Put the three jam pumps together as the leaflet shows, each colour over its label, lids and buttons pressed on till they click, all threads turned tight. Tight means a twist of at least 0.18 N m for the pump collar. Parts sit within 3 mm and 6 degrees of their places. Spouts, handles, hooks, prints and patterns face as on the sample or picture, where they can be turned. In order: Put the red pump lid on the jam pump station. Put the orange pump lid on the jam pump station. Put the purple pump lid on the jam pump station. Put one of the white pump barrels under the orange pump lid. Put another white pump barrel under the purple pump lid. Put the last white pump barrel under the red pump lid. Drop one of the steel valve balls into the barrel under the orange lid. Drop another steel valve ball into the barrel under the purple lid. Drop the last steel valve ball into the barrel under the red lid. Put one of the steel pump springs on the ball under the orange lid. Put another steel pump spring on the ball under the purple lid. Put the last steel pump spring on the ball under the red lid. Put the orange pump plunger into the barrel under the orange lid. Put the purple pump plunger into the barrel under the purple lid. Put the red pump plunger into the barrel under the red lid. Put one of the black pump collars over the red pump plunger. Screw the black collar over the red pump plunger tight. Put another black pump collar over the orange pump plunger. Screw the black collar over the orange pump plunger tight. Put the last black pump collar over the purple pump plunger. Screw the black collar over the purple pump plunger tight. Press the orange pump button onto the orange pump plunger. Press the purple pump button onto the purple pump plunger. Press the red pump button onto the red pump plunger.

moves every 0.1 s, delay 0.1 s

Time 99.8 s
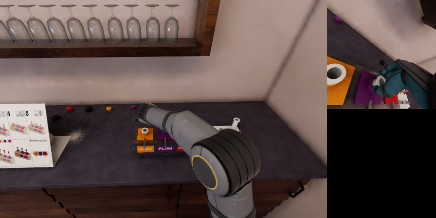C538 R502628377511599503547492588019t512523604i518553605m503555605e525556289

R501501500t501507499i500495499
R500502500t500502500i500498500m500499500
R500504500t500499500i500501500m500501500
R500505500t500498500i500501500m500501500
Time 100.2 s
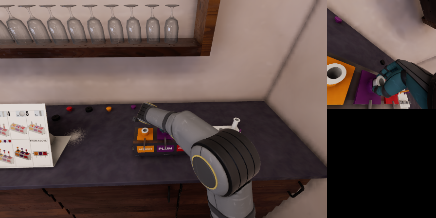C538 R502629377510599503547492588020t512523604i518554606m503556605e525556289

R501505500t500497500i500502500m500502500
Rt500496500m500502499
Rt501492501i500507500m500506500
Rt501487501i499510499m500509500
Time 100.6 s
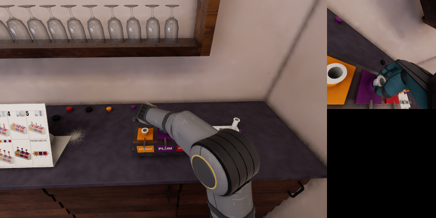C538 R502629377510599503547493588023t512522603i518557606m503559605e525556289

Rt502485501m500507501
Rt502485500
Rt500497500m500501500
Rt500503500
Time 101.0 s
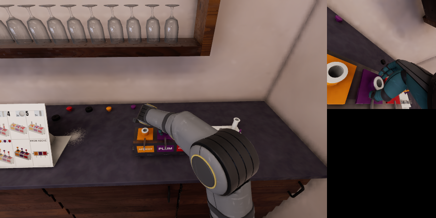C538 R502630377511599503547493588045t513508604i517566605m503566606e525556289

hold
hold
hold
hold
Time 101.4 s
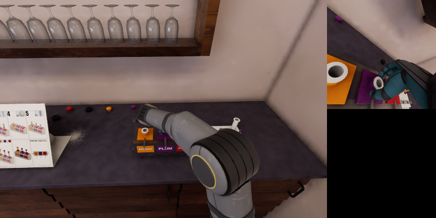C538 R502630377511599503547492588041t513512604i517566605m503566605e525556289

R501490501t499500500i500501500m500502500
R504481501
R516472504m500501500
R530470508
R547476512
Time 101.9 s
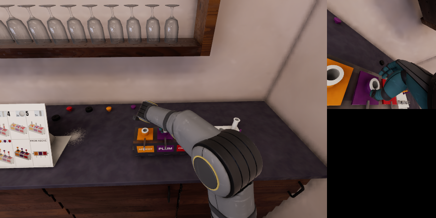C538 R504624378511599503547492588042t513512604i517567605m503567605e527555287

R558486516
R566494517
R569498518
R570499518
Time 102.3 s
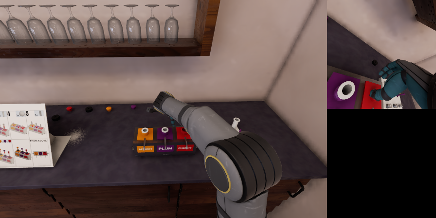C538 R521620382510599503547493588042t512512604i517567605m503567605e532553285

R570500518
R570500518500500501500
R570500518
R570500518
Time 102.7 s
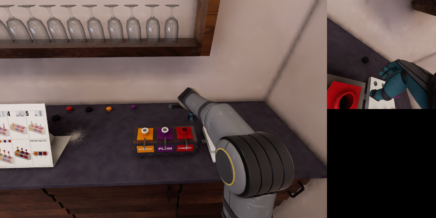C538 R543620388510599502547493588042t512512604i517567605m503567605e536554287

R570500518
R570500518
R570500518
R570499518
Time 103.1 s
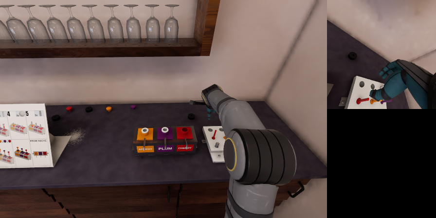C538 R565620393509600502547494588042t512512604i517567605m503567605e542557293

R570500518e531517522
R568505518500500500500
R565512517
R554521514
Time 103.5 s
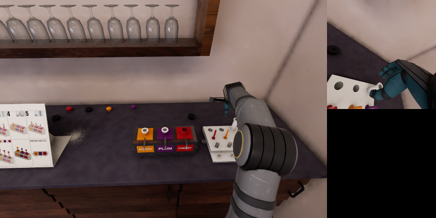C538 R586620398509600502547494588042t512512604i517567605m503567605e552563300

R542527511
R527527507
R516522504
R508514502
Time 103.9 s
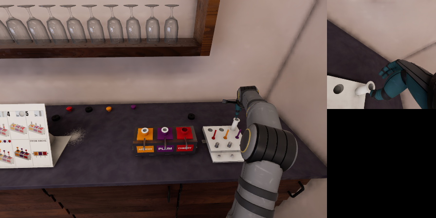C538 R599628402509600502547494588042t512512604i517567605m503567605e558569305

hold
hold
hold
hold
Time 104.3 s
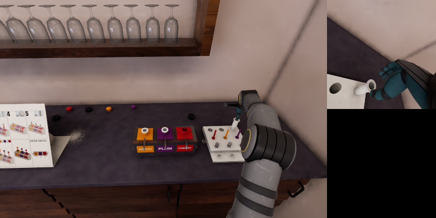C538 R600631402509600502547494588042t512512604i517567605m503567605e558569305

hold
hold
hold
R499500500
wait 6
R500505500
R500512500
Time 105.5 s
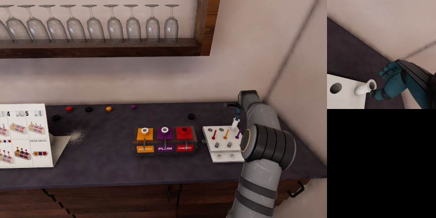C538 R600631402509600502547494588042t512512604i517567605m503567605e558569305

R500519500
R500523500
R500520500
R501516500
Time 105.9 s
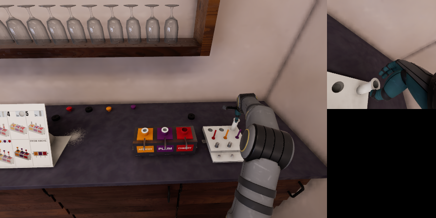C538 R600636402509600502547494588042t512512604i517567605m503567605e558570306

hold
R501505500
hold
Rt500503500i500498500m500497500
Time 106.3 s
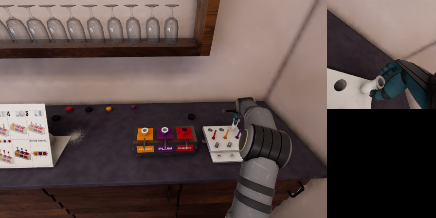C538 R600640402509600502547494588042t512512604i517567605m503567605e558571307

Rt500505500i500496500m500495500
Ri500496500m500495500
Rt500505500i500495500m500495500
Rt500504500m500495500
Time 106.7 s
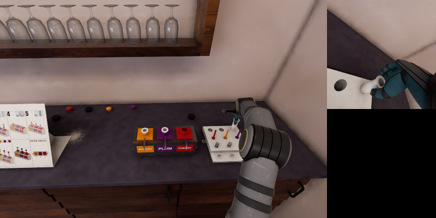C538 R600640402509600502547494588034t513516604i517563605m503562605e558571307

Rt500504500i500496500m500495500
Rt500504500i500496500m500495500
Rt500504500i500496500m500495500
Rt500504500i500496500m500495500
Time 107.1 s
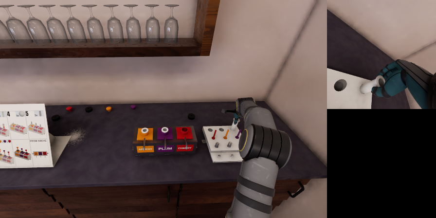C538 R600640402509600502547494588024t513521605i517558605m503557605e558571307

Rt500499500i500497500m500497500
Rt500499500i500496501m500500499
hold
Ri500495500m500501500
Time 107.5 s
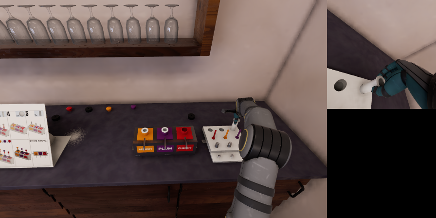C538 R600640402509600502547494588022t513520605i517555606m503555605e558571307

Rt500504499i500498499m500499500
Rt501509498i500496498m500498499
hold
Rt501507499m500498500
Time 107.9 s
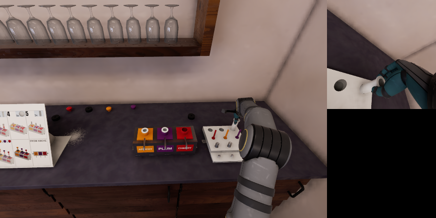C538 R600640402509600502547494588020t513521604i517554605m503554605e558571307

Ri500495499
hold
hold
hold
R500490500t500507499m501498499
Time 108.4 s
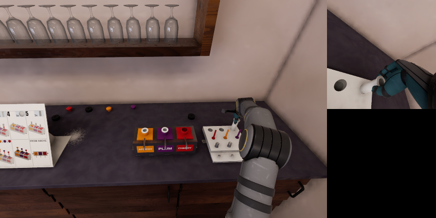C538 R600640402509600502547494588020t513522604i518553605m503554605e558571307

R499480500
R496464499
R492453497
R485443495m500497499
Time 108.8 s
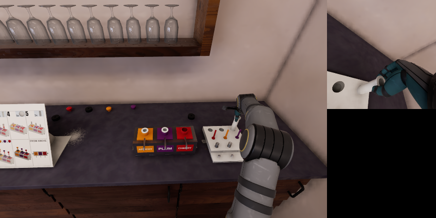C538 R599631402510600502547494588020t512522605i518553605m504554605e557569305

R478440492t501507498
R466445488
R456455484
R445468481
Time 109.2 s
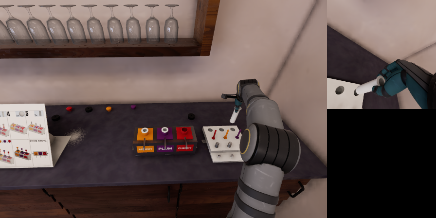C538 R590614399510600502547493588019t513522604i518553605m504554605e552562299

R439480479
R436488478
R435491478t501508498i500494498
R435492478
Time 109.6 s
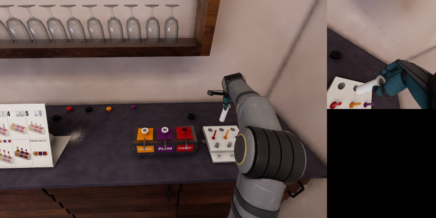C538 R571609392510599503547493588019t513522604i518553605m504554605e544555290

R435493478t501509498
R435493477
R435493477t502509498
R435493478
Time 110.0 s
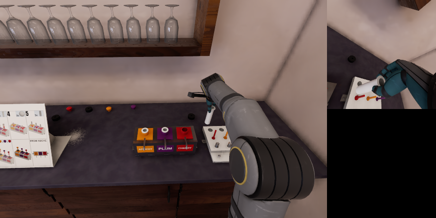C538 R550606385510600502547493588019t513522604i518553605m504554605e538552282

R437493479
R443494481
R452495483
R465500488
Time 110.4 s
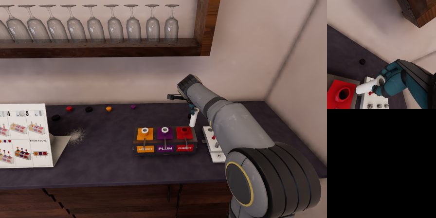C538 R532604379510600503547493588019t514522604i518553605m504554605e536551278

R478504492
R489506496
hold
hold
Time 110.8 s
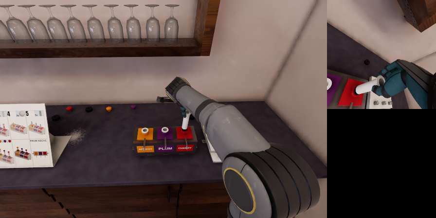C538 R526606377510600502547493588019t514522604i518553605m504554605e535551277

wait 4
R502500501
hold
Rm500496498
hold
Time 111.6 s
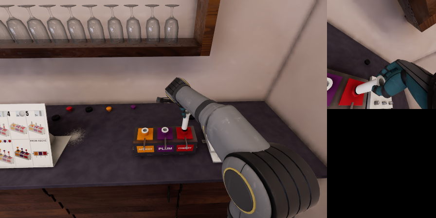C538 R526606377509600502547494588019t514522604i518553605m504554605e535551278

hold
hold
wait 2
R500502501500500499500
R500505501500500498500
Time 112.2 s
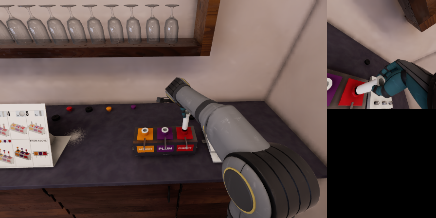C538 R526606377510600502547493588019t514522604i518553605m504553604e535551278

R500510501
R500513501
R501517501500500499500
R501520501
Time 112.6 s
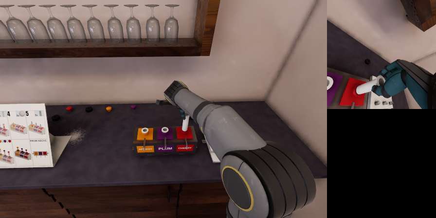C538 R526610378511599502547493588019t514522604i518553605m504553604e534551279

R501528500t500509498m500497499
R500536500
R500540500
R500538500
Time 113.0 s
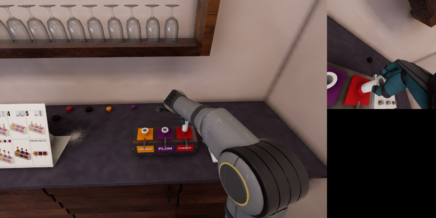C538 R526620378512599502547492588019t514522604i518553605m504554605e534552281

R501530500
R501522500
R501513500
hold
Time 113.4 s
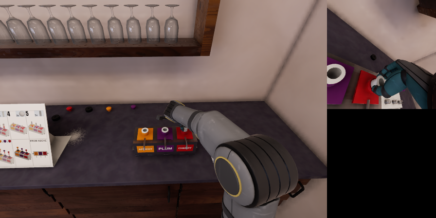C538 R526628378512599502547492588019t514522604i518553605m503554605e533553283

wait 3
R501500501t500505499i499497499m500498499
R501501501t500499500i500499500m500499500
R501503501i500501500m500501500
R500504500t500499500i500502500m500502500
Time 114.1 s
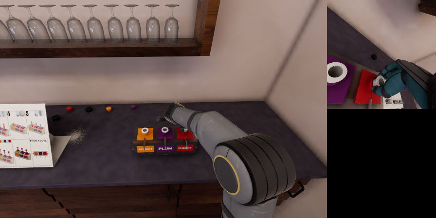C538 R526629378512599502547492588021t513520604i518553605m503554605e533553284

Rt500498500i500503500m500503500
Rt500497500i500504500m500503500
R501503501t500491500i500512500m500511500
Rt500490500i500514500m500513500
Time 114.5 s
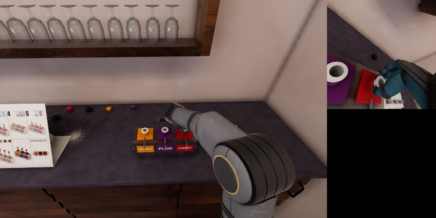C538 R526629378512599502547492588028t513517604i518558605m503557604e533553284

Rt499495500i500512500m500514501
Rt499499500i500503500m500504500
Ri500499500m500499500
Rt500501500i500497500
